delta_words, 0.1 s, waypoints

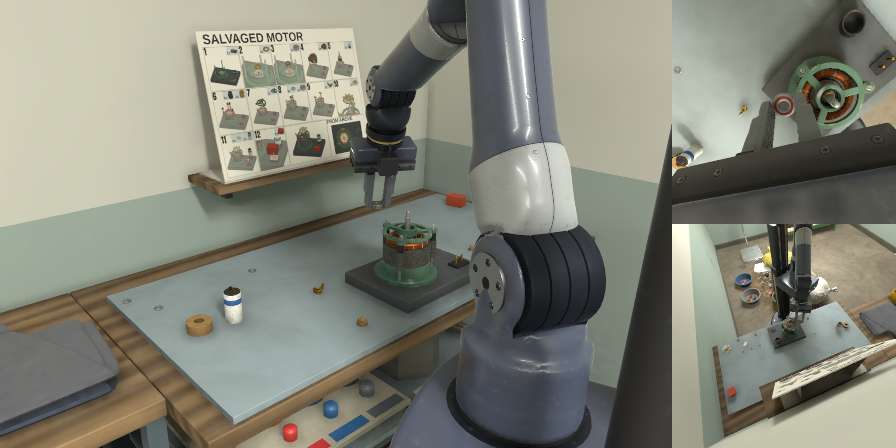R 77 324 999, -6 96 26, 98 1 20, 24. Base. Camera 514, 0 35 94, 100 0 0

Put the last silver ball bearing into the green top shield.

R right 55 up 16 near 4 tipaway 0 close 24 B500500500
